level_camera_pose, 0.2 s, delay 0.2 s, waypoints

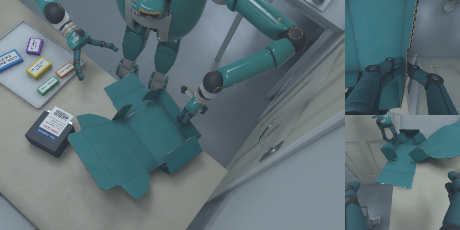R -108 1012 671, 72 39 -58, -63 -1 -78, 126, tips 0 -90 135, 12 90 136, -12 90 136. L 225 1063 482, -23 95 -20, 73 30 62, 0, tips 0 9 145, 12 -5 146, -12 -6 146. Base. Camera 1963, 15 89 42, 99 -17 0
R473753418572539442437499422126t500500500i500500500m500500500 L556766371477595480573530562000t500500500i500500500m500500500 B500500500

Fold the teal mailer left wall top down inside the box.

R473753418572539442438499422126m500499500 L552766379479595479567530568000t500479488i500515493m500517492
